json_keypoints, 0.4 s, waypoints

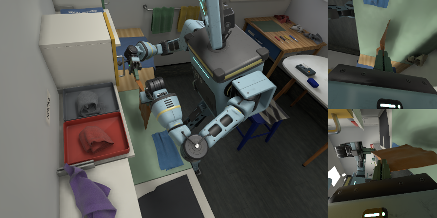R 423 -206 239, 7 97 -25, 16 -25 -95, 2. L 416 3 244, -1 -38 -93, 100 -1 -1, 2. Base. Camera 657 667 1012, -30 -59 -75, -93 35 10
{"right": {"points": [414.1, -322.5, 268.6, 420.9, -203.7, 249.7, 424.3, -209.2, 228.7]}, "left": {"points": [417.4, 47.6, 354.7, 426.7, 2.5, 243.4, 404.7, 2.7, 243.6]}, "base": [0.0, 0.0, 0.000]}

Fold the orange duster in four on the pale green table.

{"right": {"points": [423.3, -325.2, 262.0, 430.7, -205.6, 250.2, 433.2, -209.3, 230.7]}, "left": {"points": [424.9, 47.8, 355.2, 435.8, 2.6, 243.9, 412.3, 2.8, 244.0]}, "base": [0.1, 0.0, 0.000]}
